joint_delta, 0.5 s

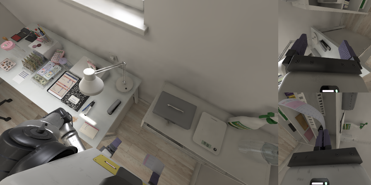R joints -15 42 -97 114 -85 -98 19, 47 -172 905, 93 -6 -37, 37 -2 93, 2. L joints 5 39 -115 129 -66 -97 4, 78 115 934, 80 -16 -57, -56 11 -82, 94. Torso joints 510. Base. Camera 209 26 1634, 32 17 -93, 48 -88 0

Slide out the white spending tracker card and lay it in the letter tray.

R500500500500500500500498 B500496500
